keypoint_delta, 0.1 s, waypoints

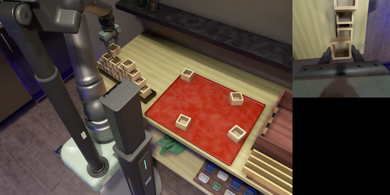R -242 796 1043, 0 100 0, -64 1 -77, 56. Base. Camera 1795, -5 76 64, 100 7 0

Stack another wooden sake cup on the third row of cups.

R485510497494500490500499511 B500500500
